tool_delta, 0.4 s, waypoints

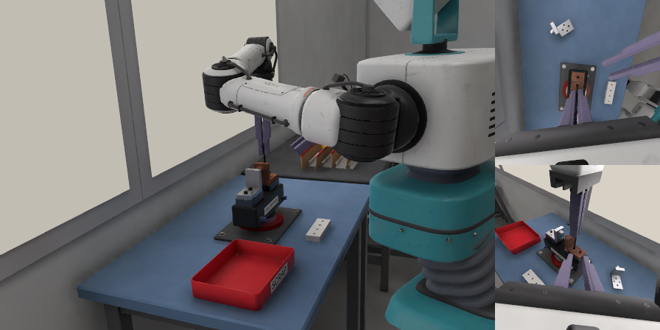R 121 306 1219, -80 57 -16, -19 0 98, 24. L 27 297 1184, 0 100 1, 99 0 -17, 4. Base. Camera 1355, -2 27 96, 100 6 0

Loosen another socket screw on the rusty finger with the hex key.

R500500500499500499500 L502505501501500390496 B500500500
